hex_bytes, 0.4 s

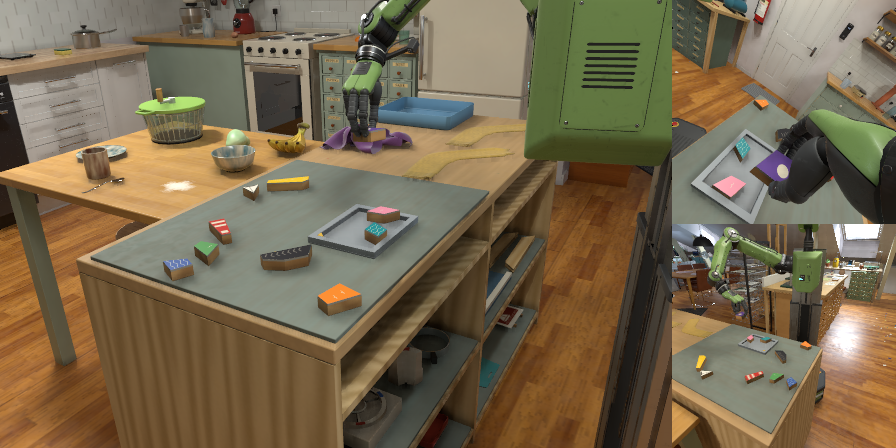R 55 307 1190, 2 100 -9, -46 -8 -88, 37, tips 15 20 124, 23 72 125, 7 72 125, -10 42 56. Base. Camera 516, -1 40 92, 100 3 0

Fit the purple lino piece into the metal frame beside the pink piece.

7FF80B803800800800C60800800800800800800800800800800800800801800861
